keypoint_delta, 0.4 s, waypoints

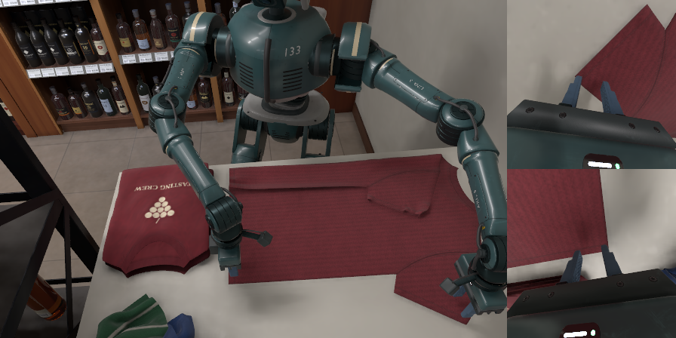R -100 837 457, 0 100 1, 6 1 -100, 36. L 413 836 345, -1 100 0, -5 0 100, 36. Base. Camera 1678, -4 73 68, 100 6 0

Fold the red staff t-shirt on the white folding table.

R501527499501500500500500500 L499528499502500500502500500 B500500500
